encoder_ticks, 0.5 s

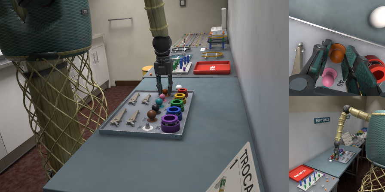R joints 113 1 18 110 -75 -18 -13, 620 -70 37, 0 0 -100, 100 6 0, 33. Torso joints 820. Base. Camera 919 -1125 431, -34 87 -35, 94 33 -9
3339,2054,2255,3298,1197,1846,1904,33,820,0,0,2048

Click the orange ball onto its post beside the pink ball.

3352,2062,2262,3306,1207,1836,1893,33,820,0,0,2048
